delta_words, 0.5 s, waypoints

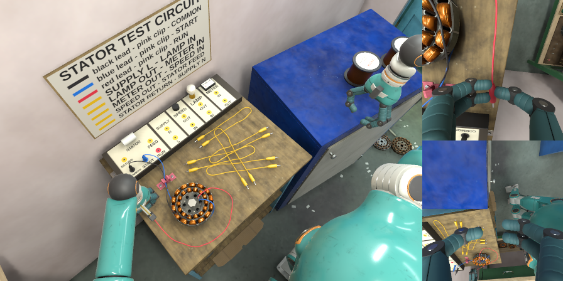R 406 730 454, -21 97 -14, 56 0 -83, 29, tips 0 -24 129, 12 22 130, -12 22 130. L -246 909 238, -4 100 5, -71 1 -70, 3, tips 0 11 128, 12 -9 129, -12 -10 130. Base. Camera 942, -3 88 46, 100 3 0

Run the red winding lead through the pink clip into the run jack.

R left 1 away 1 ccw 1 tipright 1 open 1t500500501i500500500m500500500 L right 20 up 10 away 40 close 3t500484487i500514491m500515491 B500500500
